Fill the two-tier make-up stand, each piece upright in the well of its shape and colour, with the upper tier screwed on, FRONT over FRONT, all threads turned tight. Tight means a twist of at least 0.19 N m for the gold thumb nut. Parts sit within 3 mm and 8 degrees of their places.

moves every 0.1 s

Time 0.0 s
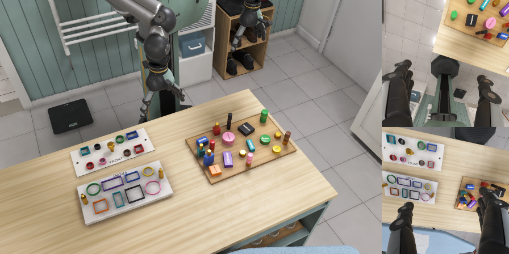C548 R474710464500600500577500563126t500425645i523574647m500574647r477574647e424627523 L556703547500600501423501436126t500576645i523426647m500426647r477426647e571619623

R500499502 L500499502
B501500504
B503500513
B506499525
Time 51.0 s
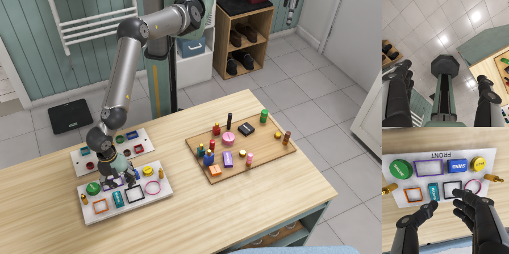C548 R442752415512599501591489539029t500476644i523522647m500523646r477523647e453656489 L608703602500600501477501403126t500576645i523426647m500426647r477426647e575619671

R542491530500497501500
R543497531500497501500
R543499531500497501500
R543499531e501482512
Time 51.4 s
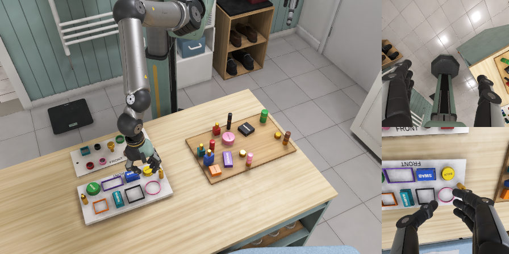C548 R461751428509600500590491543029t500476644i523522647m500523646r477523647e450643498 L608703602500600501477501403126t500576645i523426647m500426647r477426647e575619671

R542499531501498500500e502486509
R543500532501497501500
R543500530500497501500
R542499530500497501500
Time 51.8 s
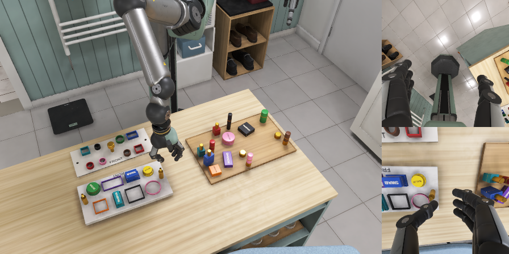C548 R481751441508600501588493547029t500476644i523523647m500523646r477523647e451637502 L609703602500600501477501403126t500576645i523426647m500426647r477426647e575619671

R543499532500497501500
R543499531500497501500
R543499531500497501500
R542500531500497501500
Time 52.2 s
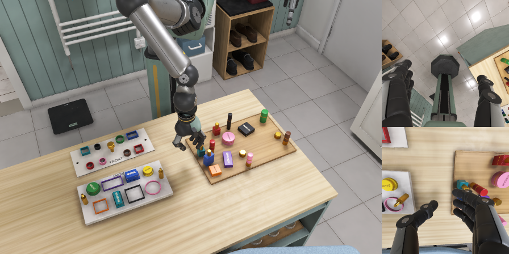C548 R500752455505600501586495551029t500476644i523522647m500523646r477523647e453635502 L608703602500600501477501403126t500576645i523426647m500426647r477426647e575619671

R543500531500497501500
R543499530500497501500
R543499531500497501500
R542500531499498501500
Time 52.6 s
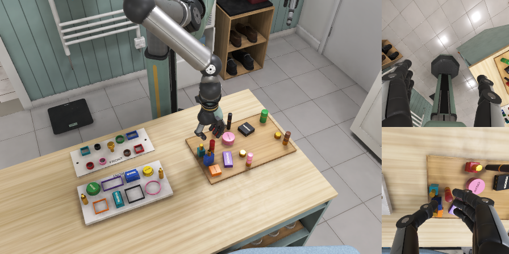C548 R520752468503600500584497554029t500476644i523523647m500523646r477523647e459637497 L608703602500600501477501403126t500576645i523426647m500426647r477426647e575619671

R543500531499497501500
R543499531500497501500
R543499531500497500500
R543500531500497500500e535516481
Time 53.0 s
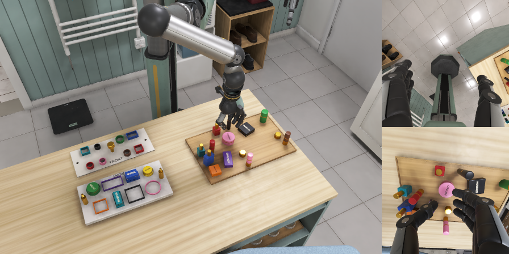C548 R539752481502600500581499558029t500476644i523523647m500523646r477523647e470643488 L609703602500600501477501403126t500576645i523426647m500426647r477426647e575619671

R540502529500498501500e540514483
R539505528499498501500e544511487
R534512524499498501500
R525524519500498500500
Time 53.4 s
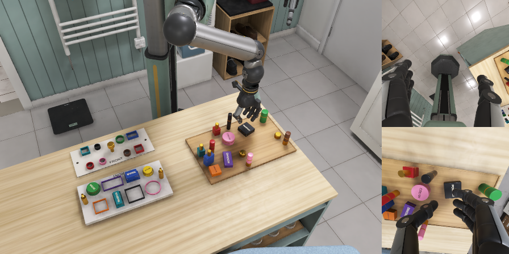C548 R555757492499600499580501560029t500476644i523523647m500523646r477523647e489648483 L609703602500600501477501403126t500576645i523426647m500426647r477426647e575619671

R515530512
R506525505
R501515502
R499506501
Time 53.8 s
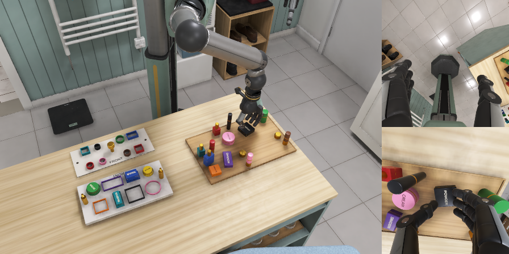C548 R558767494500600499579501561029t500476644i523523647m500523646r477523647e498652481 L608703602500600501477501403126t500576645i523426647m500426647r477426647e575619671

hold
hold
hold
hold
hold
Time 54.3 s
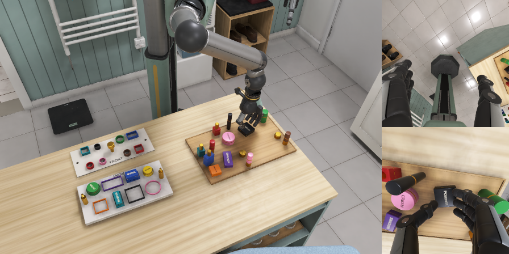C548 R558767494500600499579500561029t500476644i523523647m500523646r477523647e498652481 L609703602500600501477501403126t500576645i523426647m500426647r477426647e575619671

hold
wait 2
Rt500496501i500504500m500503500r500503500
R500501501t500493501i500507500m500507500r500506500
Rt500490500i500510500m500510500r500509500
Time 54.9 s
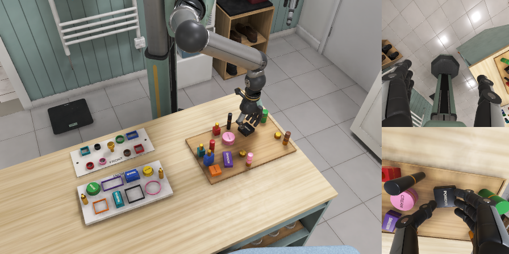C548 R558767494500600499579500561037t500472645i523527647m500527647r477527647e498652481 L608703602500600501477501403126t500576645i523426647m500426647r477426647e575619671

R499501501500499500500t500488500i500511500m500511500r500511500
R499501501t500489500i500510500m500510500r500510500
R499502502
R499504502
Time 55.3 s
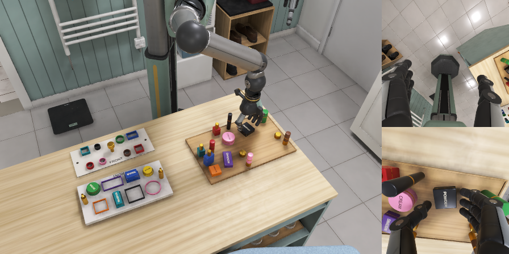C548 R558769495500600500579500562058t500462645i523537647m500537647r477537647e499653481 L608703602500600501477501403126t500576645i523426647m500426647r477426647e575619671

R499507501m500501500
R500509501
R499510501
R499506501
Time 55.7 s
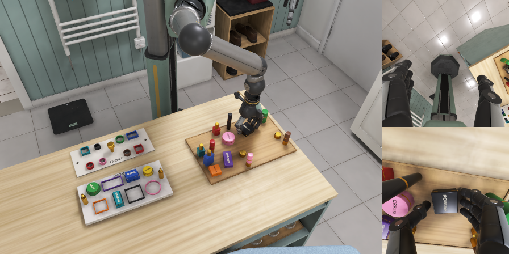C548 R558773495500600500579500562059t500461645i523538647m500538647r477538647e501655480 L609703602500600501477501403126t500576645i523426647m500426647r477426647e575619671

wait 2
Rt500502500i500498500m500498500r500498500
Rt500505500i500495500m500495500r500495500
hold
Rt500505500i500495500m500495500r500495500
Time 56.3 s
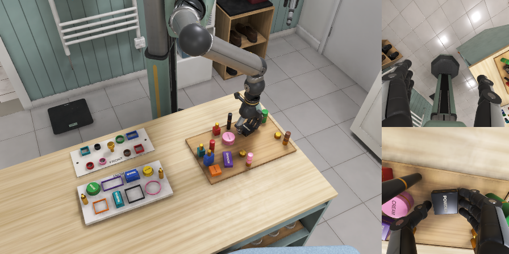C548 R558773495500600500579500562053t500463645i523535647m500535647r477534647e501655480 L608703602500600501477501403126t500576645i523426647m500426647r477426647e575619671

Rt500502500i500499500m500499500r500499500
Rt500505499i500498500m500498500r500498500
Rt500509498i500495499m500496499r500495499
Rt500514497i500493499m500493499r500493499
hold
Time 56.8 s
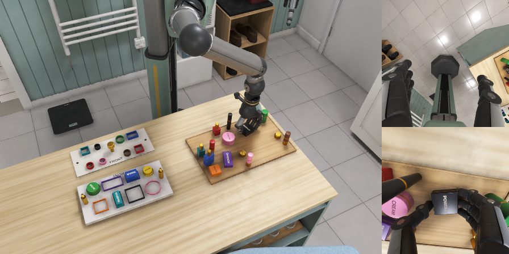C548 R558773495500600500579500562047t500467645i523532647m500532646r477532647e501655480 L608703602500600501477501403126t500576645i523426647m500426647r477426647e575619671

Rt500513497i500492499m500492499r500492499
R499496501
R499485501
R497473500500501500500
R491462496500504500500
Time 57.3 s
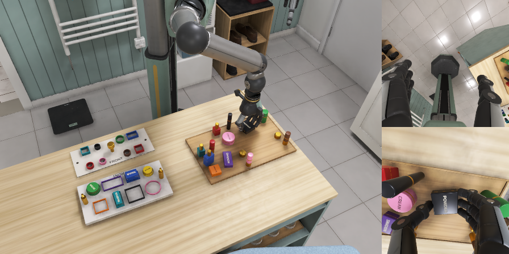C548 R558767494500600500579500561047t500467645i523532647m500532646r477532647e497653481 L609703602500600501477501403126t500576645i523426647m500426647r477426647e575619671

R484457490500508500500
R475465484500511500500e464486508
R468476479500515500500e463485511
R465486476500517500500e464489511
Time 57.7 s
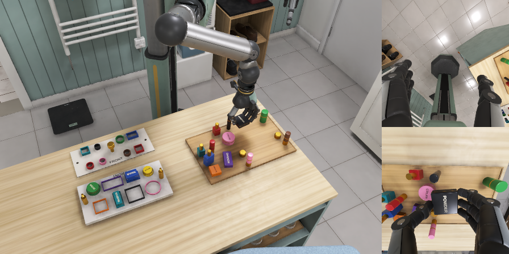C548 R548753487501600500588499547047t500467645i523532647m500532647r477532647e480647484 L608703602500600501477501403126t500576645i523426647m500426647r477426647e575619671

R463493475499517500500e467492511
R462497475499517500500e471490513
R463497475499517500500e475489514
R463497475499518500500e477489515
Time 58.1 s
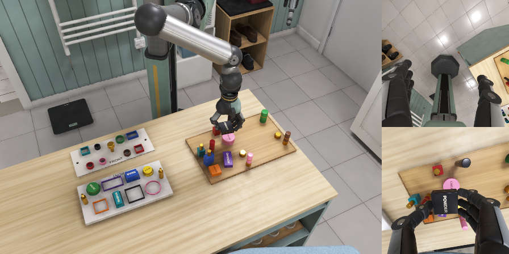C548 R532751475502600499597499522047t500467645i523532647m500532647r477532647e466643490 L608703602500600501477501403126t500576645i523426647m500426647r477426647e575619671

R464497476499517500500
R463497475500517500500
R463497475500517499500
R463497476499518499500
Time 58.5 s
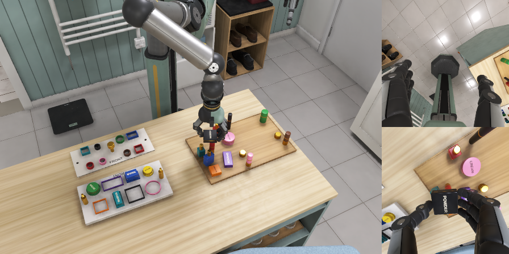C548 R516750464502600498600498496047t500467645i523532647m500532647r477532647e457639497 L608703602500600501477501403126t500576645i523426647m500426647r477426647e575619671

R464497476499518500500
R463497475499517500500
R464497475499517500500
R463497475499517500500
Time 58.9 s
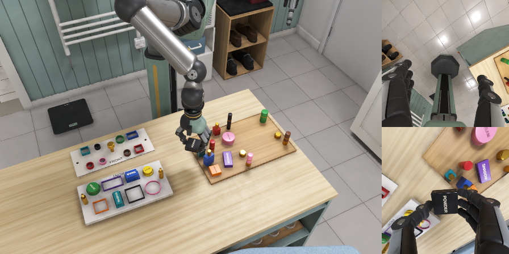C548 R500749452502600497595497469047t500467645i523532647m500532647r477532647e451639501 L608703602500600501477501403126t500576645i523426647m500426647r477426647e575619671

R463497476499517500500
R463497476499518500500
R464497475498518500500
R464497475498517500500
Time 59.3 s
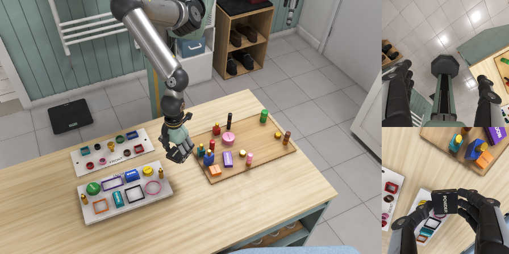C548 R484749440501600495583496445047t500467645i523532647m500532647r477532647e448640502 L608703602500600501477501403126t500576645i523426647m500426647r477426647e575619671

R464497476499517500500
R463497475499517500500
R465497475499517500500
R464498475499517501500
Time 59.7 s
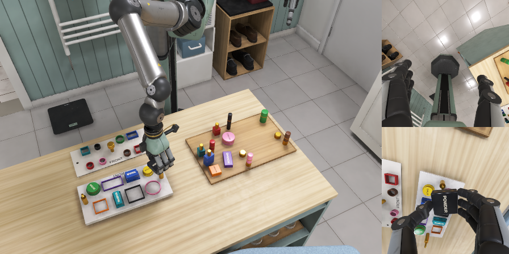C548 R468748429500600494566495425047t500467645i523532647m500532647r477532647e447643500 L608703602500600501477501403126t500576645i523426647m500426647r477426647e575619671

R463500476499517501500
R465509477499517500500e508514485
R467518478499516500500e509519483
R475528483499512501500
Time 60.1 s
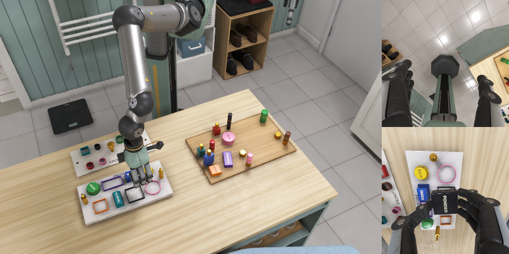C548 R452752418498600494545495411047t500467645i523532647m500532647r477532647e450649494 L608703602500600501477501403126t500576645i523426647m500426647r477426647e575619671

R486534490499506501500
R494530497499503500500
R498521500499501500500
R499510502
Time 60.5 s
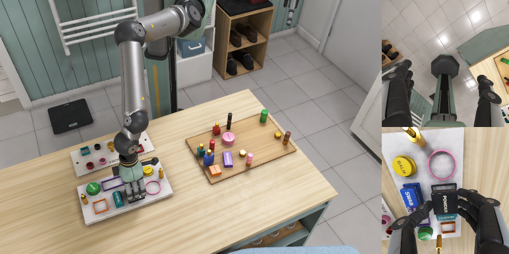C548 R448765414497600493539495408047t500467645i523532647m500532647r477532647e450658490 L608703602500600501477501403126t500576645i523426647m500426647r477426647e575619671

R500503502
hold
hold
hold
R499499501
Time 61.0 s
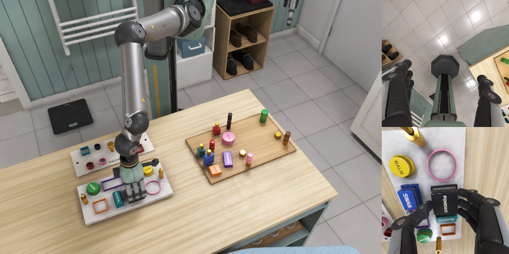C548 R448766415497600493539495408047t500467645i523532647m500532647r477532647e450659490 L608703602500600501477501403126t500576645i523426647m500426647r477426647e575619671

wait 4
R500499501
R500500501
R499501501
R499502501
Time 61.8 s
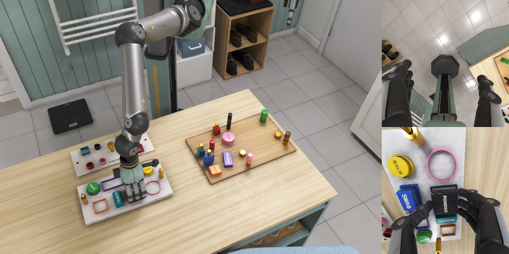C548 R448767414497600493539495408047t500467645i523532647m500532647r477532647e450659489 L608703602500600501477501403126t500576645i523426647m500426647r477426647e575619671

R500502502
R499502502
R499501502
R500500503
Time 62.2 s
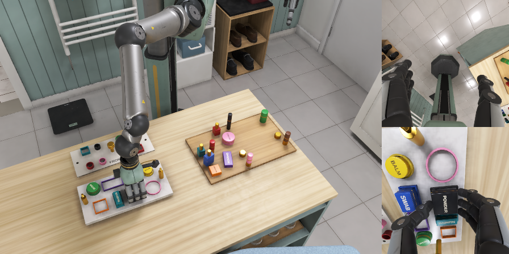C548 R449768415497600493539495408047t500467645i523532647m500532647r477532647e450660489 L608703602500600501477501403126t500576645i523426647m500426647r477426647e575619671

R501501504
R500503502
hold
R500501502
